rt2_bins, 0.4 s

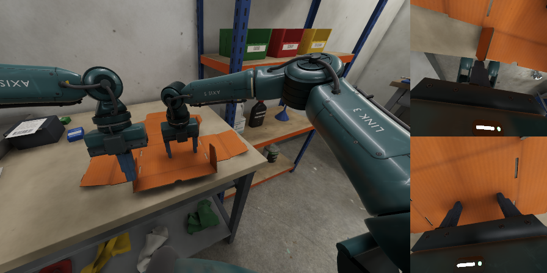R 503 -32 865, 1 0 -100, 6 -100 0, 80. L 376 102 929, -29 -2 -96, 7 -100 0, 0. Base. Camera 111 -21 1215, 78 -19 -59, -24 -97 0

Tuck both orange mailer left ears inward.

0 128 128 128 128 128 128 69 157 131 133 129 114 127 255 128 128 128
